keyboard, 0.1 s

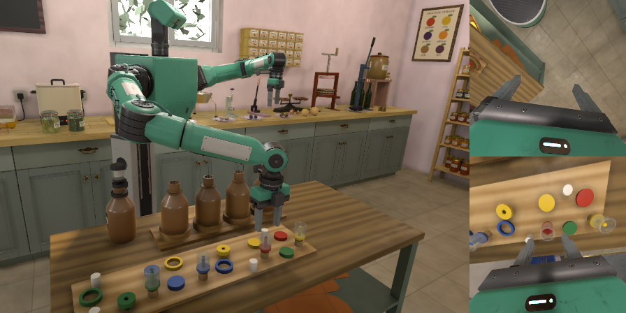R 116 456 804, 0 100 -1, 85 1 53, 58. L 206 198 1582, 0 100 0, 41 0 91, 110. Base. Camera 578, 1 30 95, 100 -4 0

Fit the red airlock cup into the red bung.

R> f8 e1
